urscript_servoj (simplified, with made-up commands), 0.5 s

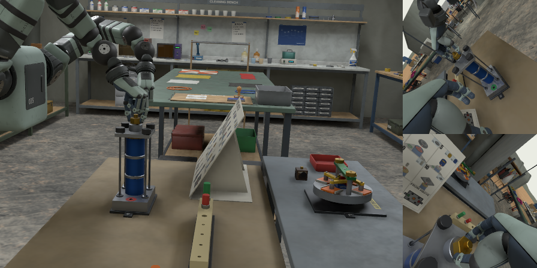R joints 151 0 57 120 61 -13 40, 433 -47 256, 0 -1 -100, 93 -36 0, 14, tips 12 20 104, 13 57 105, 5 38 53, -8 36 47. L joints 145 57 46 120 39 -32 -89, 412 174 251, 0 0 -100, -26 97 0, 52, tips 12 -7 105, 20 -71 105, 5 -71 105, -9 -34 55. Torso joints 709. Base. Camera 677 -1355 502, -4 98 -21, 100 5 4
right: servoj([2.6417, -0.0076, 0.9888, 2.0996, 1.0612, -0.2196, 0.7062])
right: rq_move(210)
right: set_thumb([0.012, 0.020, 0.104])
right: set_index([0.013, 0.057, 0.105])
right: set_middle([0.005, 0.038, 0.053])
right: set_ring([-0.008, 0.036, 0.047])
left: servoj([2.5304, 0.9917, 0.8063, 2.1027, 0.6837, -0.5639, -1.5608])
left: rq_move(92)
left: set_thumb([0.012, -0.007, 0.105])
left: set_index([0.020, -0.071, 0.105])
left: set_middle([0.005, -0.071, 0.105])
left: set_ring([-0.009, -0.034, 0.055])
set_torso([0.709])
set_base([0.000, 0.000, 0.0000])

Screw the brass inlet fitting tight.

right: servoj([2.5800, -0.2493, 0.9533, 1.7915, 1.2878, -0.6173, 1.0870])
right: rq_move(255)
right: set_thumb([0.013, 0.029, 0.103])
right: set_index([0.014, 0.049, 0.103])
right: set_ring([-0.008, 0.037, 0.046])
left: servoj([2.5311, 0.9909, 0.8082, 2.1056, 0.6832, -0.5621, -1.5570])
left: rq_move(91)
left: set_thumb([0.013, -0.007, 0.105])
left: set_index([0.020, -0.072, 0.105])
left: set_middle([0.005, -0.072, 0.105])
set_base([0.000, 0.000, 0.0005])
